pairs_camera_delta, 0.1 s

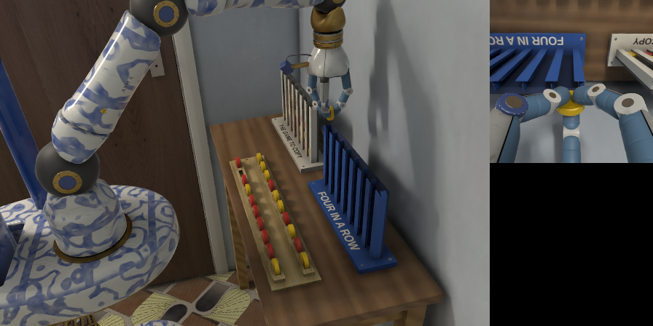R 183 -117 958, 9 83 55, 31 -55 78, 8, tips 0 -10 145, 9 5 144, -14 8 146. Base. Camera 1425, -9 -83 -54

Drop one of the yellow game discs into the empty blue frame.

position x=+2 y=+8 z=+4 rotation rx=+0.0 ry=+0.2 rz=-0.2 grip=-8 thumb thumb_x=+0 thumb_y=+1 thumb_z=+0 index index_x=-1 index_y=+3 index_z=+1 middle middle_x=+6 middle_y=-5 middle_z=-3 | base forward=+0 left=+0 turn_left=+0.0
